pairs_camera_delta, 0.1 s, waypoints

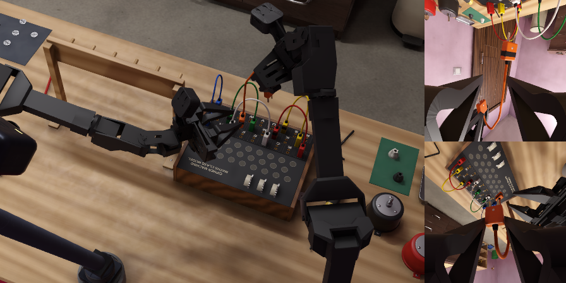R 111 -115 1192, -31 30 90, -76 49 -43, 25. L 44 -48 1264, 88 -26 39, -45 -71 54, 34. Camera 1271, 4 -57 -82

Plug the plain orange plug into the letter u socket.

R: position x=+4 y=-3 z=-6 rotation rx=-0.5 ry=+7.8 rz=+10.6 grip=-5 | L: position x=+4 y=+12 z=+15 rotation rx=+4.0 ry=+3.9 rz=-1.3 grip=-1
